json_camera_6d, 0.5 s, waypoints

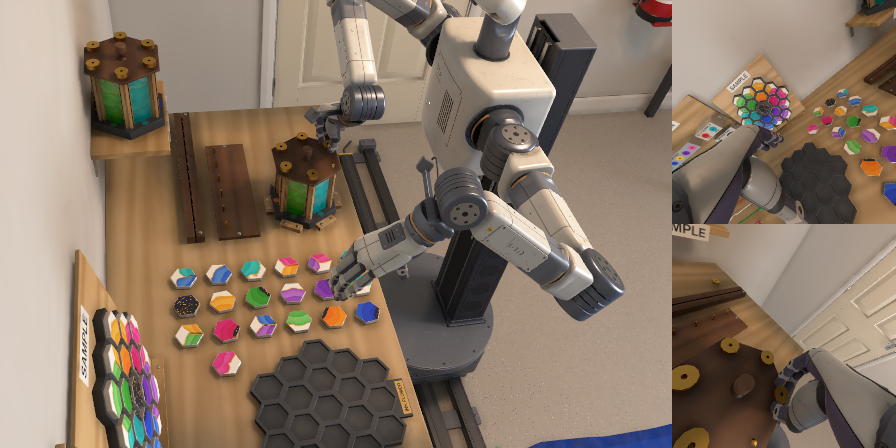R -19 -184 1562, -11 66 74, -38 -72 58, 19, tips 14 28 124, 23 62 125, 6 62 125, -10 42 56, -22 42 51. L 57 90 1130, -11 67 74, 97 -8 21, 96, tips 15 12 123, 21 -106 124, 4 -106 125, -13 -107 122, -28 -104 102. Base. Camera 1197, 11 -66 -74
{"right": {"position": [-0.019, -0.184, 1.562], "rotation": [-0.921, 0.218, -0.324, -0.375, -0.720, 0.584], "gripper": 0.019, "thumb": [0.014, 0.028, 0.124], "index": [0.023, 0.062, 0.125], "middle": [0.006, 0.062, 0.125], "ring": [-0.010, 0.042, 0.056], "little": [-0.022, 0.042, 0.051]}, "left": {"position": [0.057, 0.090, 1.130], "rotation": [-0.205, -0.742, 0.638, 0.973, -0.084, 0.215], "gripper": 0.096, "thumb": [0.015, 0.012, 0.123], "index": [0.021, -0.106, 0.124], "middle": [0.004, -0.106, 0.125], "ring": [-0.013, -0.107, 0.122], "little": [-0.028, -0.104, 0.102]}, "base": [0.000, 0.000, 0.000]}

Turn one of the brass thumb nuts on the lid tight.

{"right": {"position": [-0.017, -0.186, 1.561], "rotation": [-0.979, 0.059, -0.195, -0.173, -0.745, 0.644], "gripper": 0.035, "thumb": [0.015, 0.022, 0.124], "index": [0.024, 0.072, 0.125], "middle": [0.006, 0.071, 0.125], "ring": [-0.010, 0.040, 0.061], "little": [-0.022, 0.041, 0.053]}, "left": {"position": [0.059, 0.090, 1.130], "rotation": [-0.205, -0.743, 0.637, 0.973, -0.083, 0.216], "gripper": 0.096, "thumb": [0.015, 0.012, 0.123], "index": [0.021, -0.106, 0.124], "middle": [0.004, -0.106, 0.125], "ring": [-0.013, -0.107, 0.122], "little": [-0.028, -0.104, 0.102]}, "base": [0.000, 0.000, 0.000]}
